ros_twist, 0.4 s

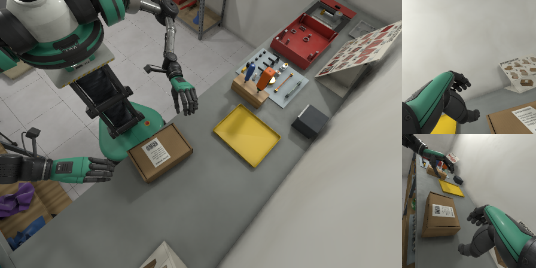R 521 -167 1028, 15 27 -95, 57 76 31, 61, tips 15 9 124, 21 84 125, 4 85 125, -13 85 122, -28 88 110. L 525 183 1026, 67 -44 -60, -69 -6 -72, 61, tips 15 -9 124, 21 -85 125, 4 -85 125, -12 -85 121, -27 -87 110. Base. Camera 821 -26 1673, -25 29 -92, 66 75 6

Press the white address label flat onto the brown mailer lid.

right_twist: {linear: {x: 0.000, y: 0.000, z: 0.000}, angular: {x: 0.00, y: 0.00, z: 0.00}}
right_gripper: {position: 0.061}
right_thumb: {thumb_x: 0.000, thumb_y: 0.000, thumb_z: 0.000}
right_index: {index_x: 0.000, index_y: 0.000, index_z: 0.000}
right_middle: {middle_x: 0.000, middle_y: 0.000, middle_z: 0.000}
right_ring: {ring_x: 0.000, ring_y: 0.000, ring_z: 0.000}
right_little: {little_x: 0.000, little_y: 0.000, little_z: 0.000}
left_twist: {linear: {x: -0.002, y: -0.002, z: 0.001}, angular: {x: 0.00, y: 0.00, z: 0.00}}
left_gripper: {position: 0.060}
left_thumb: {thumb_x: 0.000, thumb_y: 0.000, thumb_z: 0.000}
left_index: {index_x: 0.000, index_y: 0.000, index_z: 0.000}
left_middle: {middle_x: 0.000, middle_y: 0.000, middle_z: 0.000}
left_ring: {ring_x: 0.000, ring_y: 0.000, ring_z: 0.000}
left_little: {little_x: 0.000, little_y: 0.000, little_z: 0.000}
cmd_vel: {linear: {x: 0.000, y: 0.000}, angular: {z: 0.000}}
